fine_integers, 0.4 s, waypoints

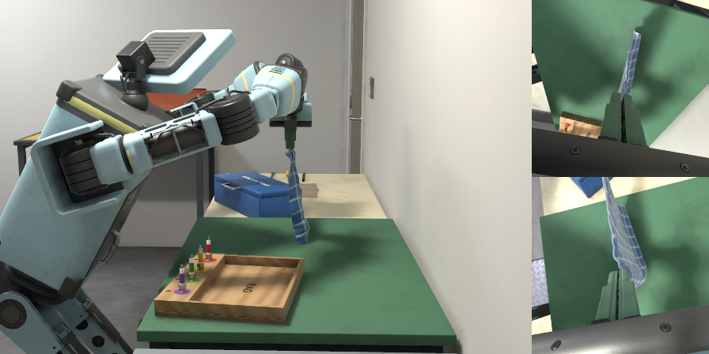R 506 180 280, 0 51 -86, 100 1 0, 1. L 501 416 280, -1 -34 -94, 100 -1 0, 2. Base. Camera 506 -1806 557, -3 98 -18, 100 3 0
50582,18008,28041,-19147,-19272,-5194,50,50116,41644,27996,20428,20277,-3608,192,0,0,0

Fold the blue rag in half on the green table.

44289,18069,21875,-19130,-19268,-5184,0,43892,41676,21756,20405,20257,-3635,527,-1,-1,0
